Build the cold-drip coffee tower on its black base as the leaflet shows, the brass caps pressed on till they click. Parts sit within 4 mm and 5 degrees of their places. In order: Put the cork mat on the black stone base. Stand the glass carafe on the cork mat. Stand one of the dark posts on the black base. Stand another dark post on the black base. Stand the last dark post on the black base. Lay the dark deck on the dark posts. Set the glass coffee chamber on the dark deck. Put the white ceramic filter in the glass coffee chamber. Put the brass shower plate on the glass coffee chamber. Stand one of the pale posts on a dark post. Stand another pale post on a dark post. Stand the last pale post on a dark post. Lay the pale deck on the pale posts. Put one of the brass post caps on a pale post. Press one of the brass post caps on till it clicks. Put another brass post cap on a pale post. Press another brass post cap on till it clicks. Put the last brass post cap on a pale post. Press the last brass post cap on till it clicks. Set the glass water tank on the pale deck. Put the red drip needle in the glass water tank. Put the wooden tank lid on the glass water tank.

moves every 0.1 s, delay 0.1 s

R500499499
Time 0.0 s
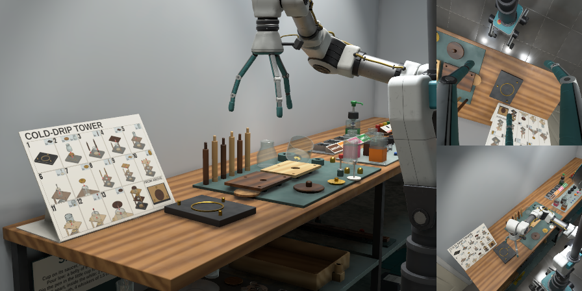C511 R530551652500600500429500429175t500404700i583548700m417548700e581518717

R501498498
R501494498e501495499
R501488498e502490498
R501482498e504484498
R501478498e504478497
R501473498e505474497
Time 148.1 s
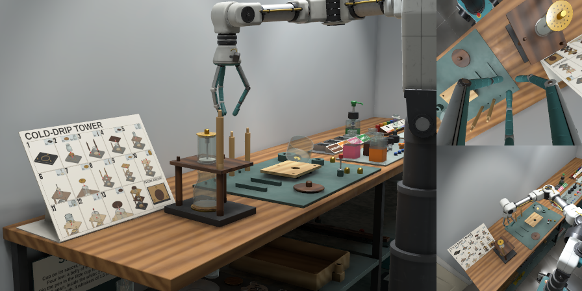C511 R504562715500600500402500519033t500477699i520512699m480512700e592483743

R506517559
R506517559e512505506
R506517559e508504504
R506517559
R506516558
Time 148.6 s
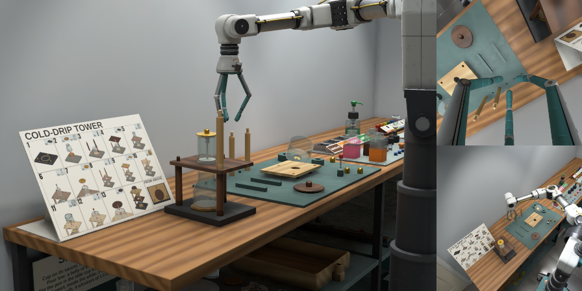C511 R507571742500600500402500519033t500477699i520512699m480512700e598486747

R506516558
R505515555
R505513547
R504510536501500500500
R503505520
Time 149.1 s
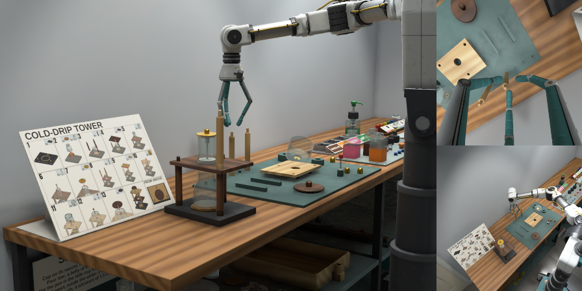C511 R509578768500600499402500519033t500477699i520512699m480512700e598490746

hold
hold
hold
hold
hold
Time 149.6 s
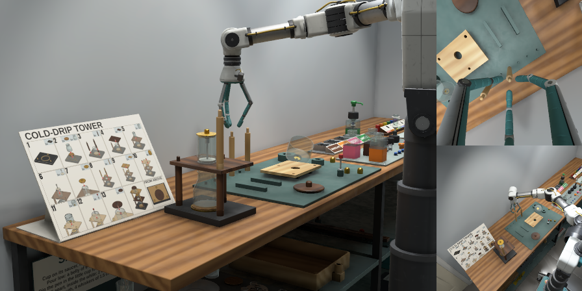C511 R509580774500600500402500519033t500477699i520512699m480512700e597491745

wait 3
R500507499
R500516499500500499500e489507493
R500523498e488510492
R499524498
R501523498
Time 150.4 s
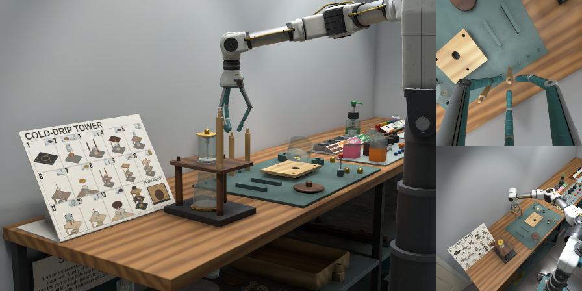C511 R509585774501600500402501519033t500477699i520512699m480512700e595493744

R501520499
R501513499
hold
hold
hold
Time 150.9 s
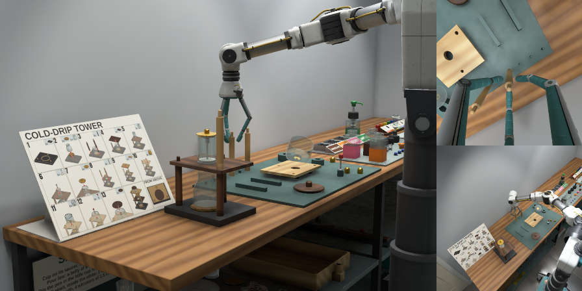C511 R509593774501600500402501519033t500477699i520512699m480512700e593497742

Rt500502501i498499500m503498500
Rt500504501i496498500m505497500
Rt500504500i496498500m505497500
Rt500506500i496498500m505497500
Rt500506500i496497500m505497500
Rt500505500i496497500m505497500
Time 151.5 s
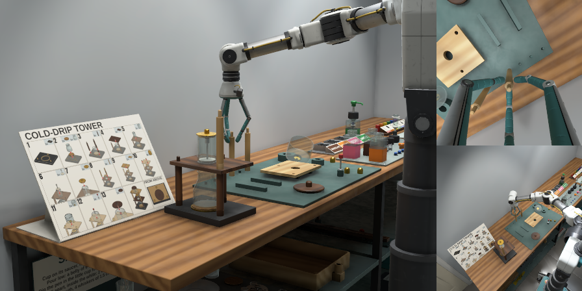C511 R509593774501600500402501519022t500482700i516509699m485509700e593497742

Rt500506500i496497500m505497500
Rt500506498i494497498m506496497
Rt500512495i485492494m515491493
Rt500518492i476486489m524486488
R501497498t500519492i476486488m525486488
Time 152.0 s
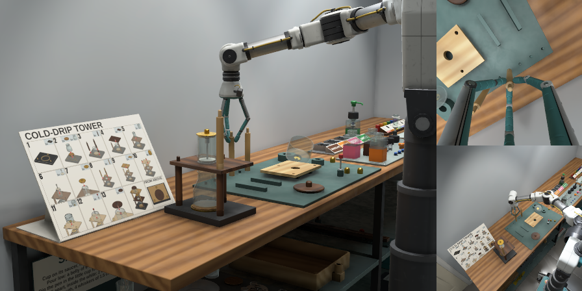C511 R509593774501600500402501519015t500487699i513508700m488507700e593497742

R501490498t500518493i476486489
R501483498
R501478498t500517494
R501479497
R501485498
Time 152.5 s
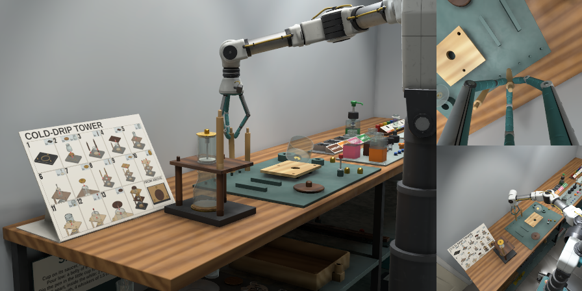C511 R509589774501600500402501519014t500488699i513508699m489507699e594495743

hold
hold
hold
hold
R497492485
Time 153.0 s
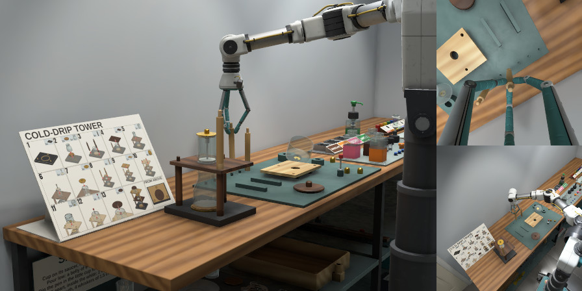C511 R509586774501600500402501519014t500488699i513508699m489507699e595494744

R492486471e498492500
R486479456500499501500i475487489
R482475447
R480473441
R480472439
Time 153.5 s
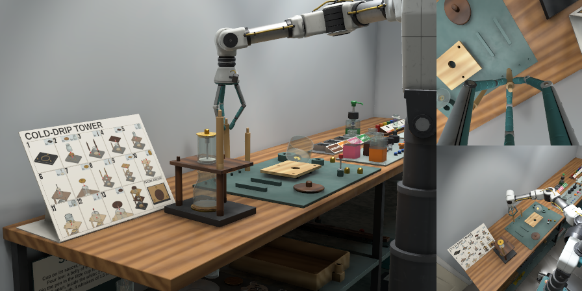C511 R504579758500600500402500518014t500488699i513508699m489507699e594491744

R480472439e483490490
R480472439e483488489
R480472440499500501500e480488488
R480473440
R480472440
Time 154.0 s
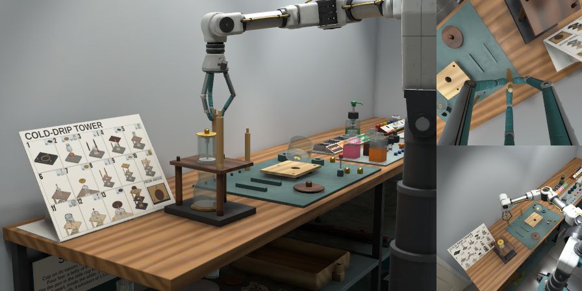C511 R494567732499600500402499518014t500488699i513508699m489507699e587486740

R480472440
R480474439
R480476439e472490475
R480480437500500501500e471489473
R479483437
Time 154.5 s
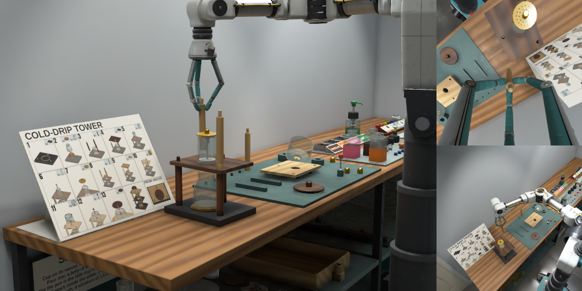C511 R485556705499600500402499518014t500488699i513508699m489507699e576482731

R479488436
R479488438
R482492445
R487494457500500501500
R493496474
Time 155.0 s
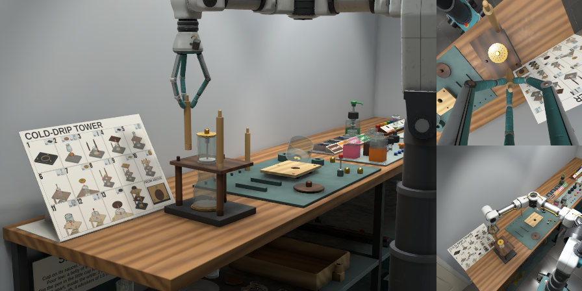C511 R475551679498600500402499518014t500488699i513508699m489507699e562479716

hold
Rt500516494i475487488m525487488
hold
hold
R500499498
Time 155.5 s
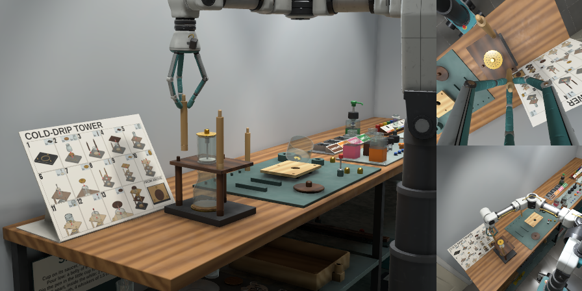C511 R474551674498600499402498519014t500488699i512508699m489507699e560479713

hold
R497501497
R491505495
R487509494501501500500
R489512494
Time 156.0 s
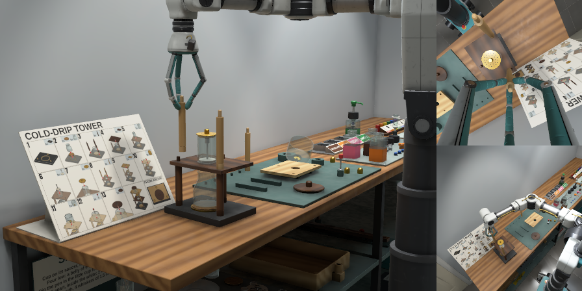C511 R472552674498600499402498518014t500488699i512508699m489507699e559479711

R494514496
R499515498
R501512499
R501507499
hold
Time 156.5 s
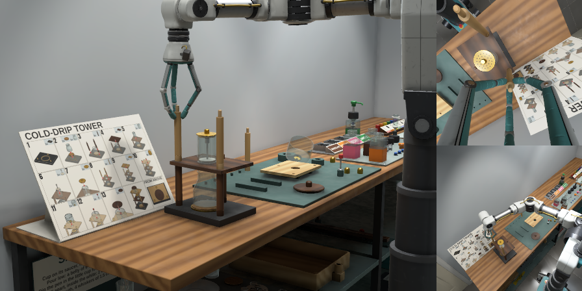C511 R469558673498600500402498519014t500488699i513508699m489507699e557483707

hold
Rt500508498i487493495m513494495
Rt500499500i500500501m500500501
Ri501500500m499500500
Rt500499500i501501500m499500500
Rt500498499i501501499m499501499
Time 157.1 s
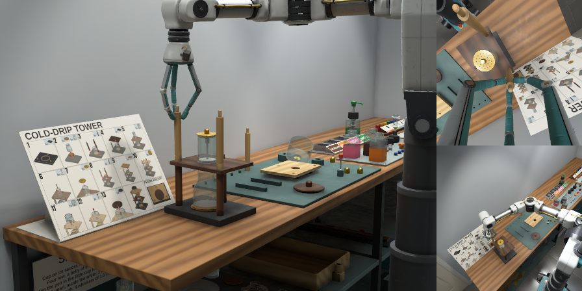C511 R469558673497600500402498519018t500486699i515509700m487508700e557483707

Rt500497500i502501500m498501500
Rt500492500i506503500m493504500
Rt500493501
Rt500495501i503501500
hold
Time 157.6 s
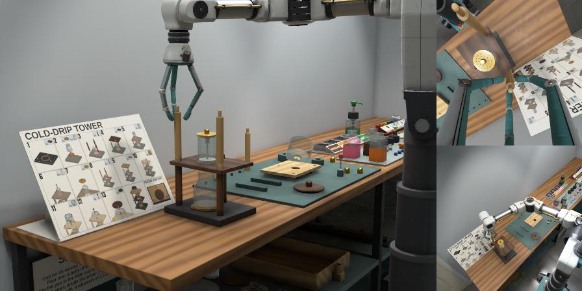C511 R469559673498600500402498519032t500478699i520512699m480512700e557483707

R501491499t500499500
R501478499
R500468498
R501465498
R502471501
